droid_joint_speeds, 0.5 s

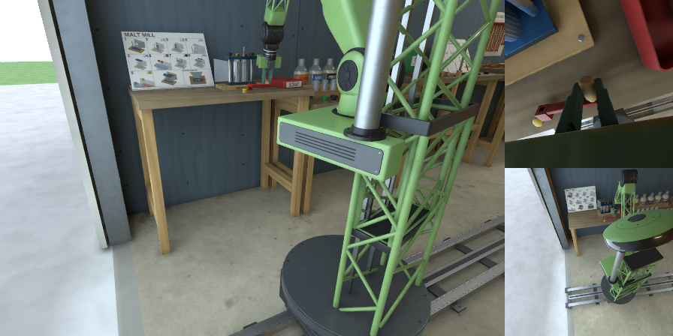R joints 20 36 120 0 11 3, 741 -243 828, 20 -7 -98, -37 -93 -1, 21. Torso joints 560. Base. Camera -367 773 1018, 70 -59 -40, -64 -77 1

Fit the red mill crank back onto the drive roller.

[0.00, -0.03, 0.33, -0.02, -0.98, 0.08, 1.00, 0.000, 0.000, 0.000, 0.000]
